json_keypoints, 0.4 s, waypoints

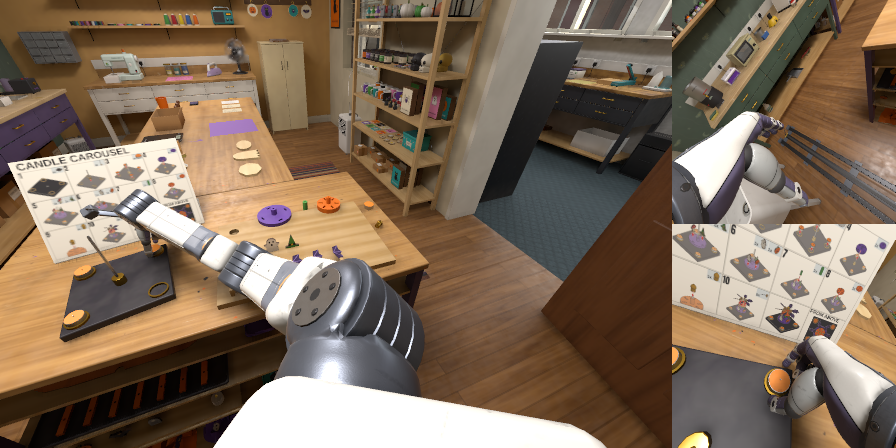R 695 -575 48, 22 12 -97, 44 -90 -1, 32, tips 15 14 124, 15 79 125, 6 44 72, -10 40 64, -21 39 57. L 555 313 248, 0 0 -100, -100 0 0, 96, tips 15 12 123, 21 -106 124, 4 -106 125, -13 -107 122, -28 -104 102. Base. Head -81 37. Camera 64 -86 578, 13 -78 -61, -99 -16 0
{"right": {"points": [668.8, -590.0, 164.3, 684.0, -551.7, 48.7, 707.0, -598.6, 47.9], "thumb": [14.9, 14.3, 124.3], "index": [14.8, 79.0, 125.2], "middle": [6.2, 44.0, 71.9], "ring": [-9.8, 40.3, 63.6], "little": [-21.4, 39.0, 56.8]}, "left": {"points": [554.8, 312.7, 367.5, 496.8, 312.6, 247.5, 612.8, 312.7, 247.5], "thumb": [15.1, 12.0, 123.1], "index": [21.1, -105.6, 124.2], "middle": [4.0, -106.2, 125.3], "ring": [-12.6, -106.9, 121.5], "little": [-28.1, -104.4, 102.2]}, "base": [0.0, 0.0, 0.000], "head": [-1.408, 0.651]}

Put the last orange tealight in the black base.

{"right": {"points": [617.1, -622.0, 195.8, 631.0, -584.6, 79.7, 654.2, -631.2, 79.1], "thumb": [14.7, 14.1, 123.9], "index": [14.8, 78.8, 125.2], "middle": [5.8, 43.5, 74.3], "ring": [-9.8, 40.2, 66.2], "little": [-21.0, 39.1, 59.7]}, "left": {"points": [554.6, 312.8, 367.5, 496.6, 312.8, 247.5, 612.6, 312.8, 247.5]}, "head": [-1.406, 0.652]}
